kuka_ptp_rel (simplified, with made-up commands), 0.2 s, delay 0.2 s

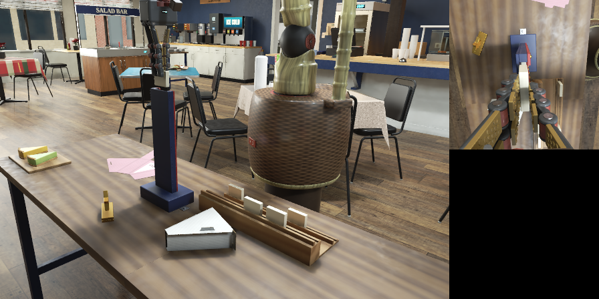R joints -17 12 18 93 0 57 82, 573 167 408, 0 0 -100, -91 -42 0, 11. Torso joints 290. Base. Camera 760 1163 511, -34 -88 -32, -94 35 1

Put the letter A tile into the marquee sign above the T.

PTP_REL {A1 -0.05, A2 0.12, A3 0.20, A4 0.11, A5 -0.01, A6 -0.42, A7 0.06}
GRIP(0.0)
